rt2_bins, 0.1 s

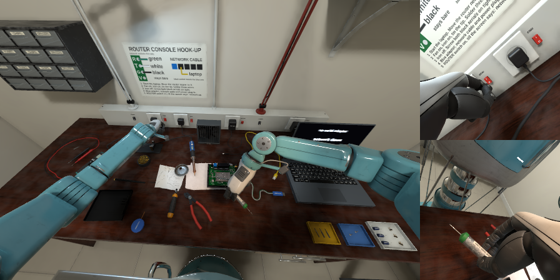R 367 -78 836, 0 0 -100, -68 73 0, 11, tips 16 34 124, 21 60 127, 4 60 126. L 690 307 806, 29 5 -95, -94 -17 -30, 0, tips 33 -78 94, 29 -106 124, 5 -40 64. Base. Head 3 47. Camera 155 5 1343, 68 4 -73, 6 -100 0

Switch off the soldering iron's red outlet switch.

0 127 124 127 128 128 152 255 128 128 128 128 128 128 128 128 128 136 129 125 128 128 130 255 128 128 128 128 128 128 128 128 128 128 128 128 128 128
